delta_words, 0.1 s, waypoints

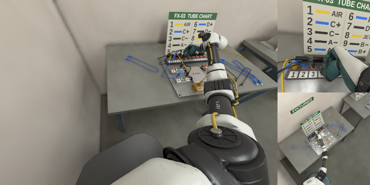R 383 419 646, -46 88 8, 15 -2 99, 0, tips 18 38 104, 19 52 107, 7 44 63, -10 41 57, -22 42 52. Base. Head -27 48. Camera 487, 6 83 55, 100 -7 0

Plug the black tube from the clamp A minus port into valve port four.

R down 11 near 2 tipnear 1t503521487i505480485m500500500r499501500l500500500 B500500500 E501500
